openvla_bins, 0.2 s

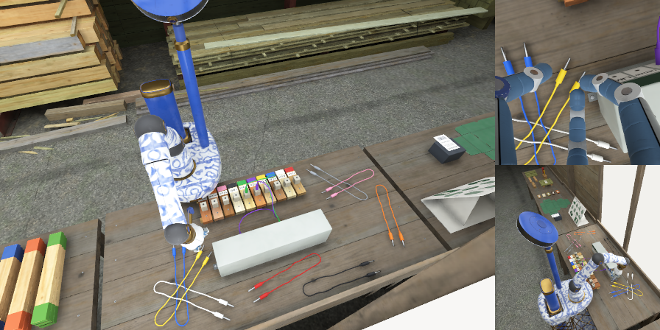R -190 289 993, 9 34 94, 90 37 -22, 26, tips 0 -39 147, 10 6 146, -10 6 147. Base. Camera 1092, -3 -64 -77

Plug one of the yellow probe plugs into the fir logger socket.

118 164 145 150 139 119 47 128 128 128 128 128 128 128 128 128 128 128 128
